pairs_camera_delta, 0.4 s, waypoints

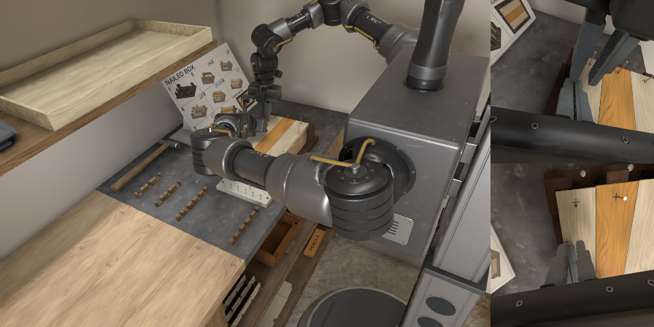R 73 -178 1288, 5 78 63, 91 23 -35, 14. L 60 -153 1297, 40 -14 90, 91 20 -37, 1. Base. Camera 1589, -9 -78 -62

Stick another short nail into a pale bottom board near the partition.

R: position x=+0 y=-4 z=-1 rotation rx=-0.6 ry=+1.0 rz=-2.0 | L: position x=+0 y=+2 z=+1 rotation rx=-0.2 ry=-0.1 rz=+0.4 grip=-1 | base forward=+0 left=+0 turn_left=+0.1
